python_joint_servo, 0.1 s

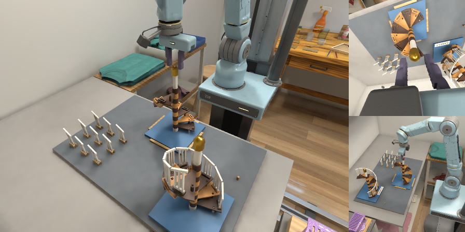R joints 8 11 0 108 -20 71 154, 472 -59 306, 0 0 -100, 3 100 0, 32. Torso joints 522. Base. Camera 939 286 566, -63 -45 -64, -57 82 -1
arm.servo_j([0.138, 0.193, -0.006, 1.891, -0.341, 1.247, 2.682])
arm.gripper.move(0.032)
torso.move(0.522)
base.move(0.000, 0.000, 0.000)

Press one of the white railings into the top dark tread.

arm.servo_j([0.136, 0.192, -0.007, 1.891, -0.340, 1.249, 2.682])
torso.move(0.547)
